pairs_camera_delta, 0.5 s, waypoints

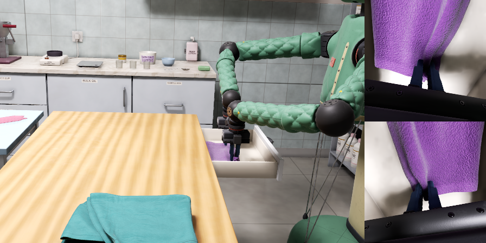R 216 99 2022, -4 96 28, -100 -2 -8, 12. L 222 155 1836, -4 96 29, 100 2 8, 11. Base. Camera 1375, 4 -96 -28

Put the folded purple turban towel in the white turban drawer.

R: position x=+0 y=+4 z=+1 rotation rx=+0.1 ry=+0.0 rz=-0.1 grip=-5 | L: position x=+1 y=+5 z=+1 rotation rx=-0.1 ry=+0.0 rz=-0.1 grip=-5
